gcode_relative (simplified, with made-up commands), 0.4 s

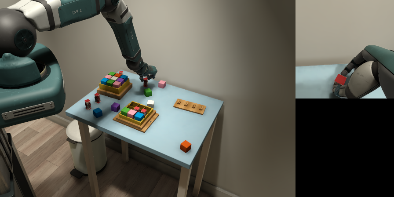R 603 388 46, -1 47 -88, 100 1 0, 13, tips 15 27 124, 15 65 125, 7 44 74. Base. Camera 103 -634 743, 36 72 -59, 90 -44 2

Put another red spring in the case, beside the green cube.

G91 G1 X0.0 Y0.0 Z0.0 A0.0 B0.0 C0.0 S5.2
M100 (thumb) 0.2 4.3 0.0
M100 (index) 0.5 -3.8 0.3
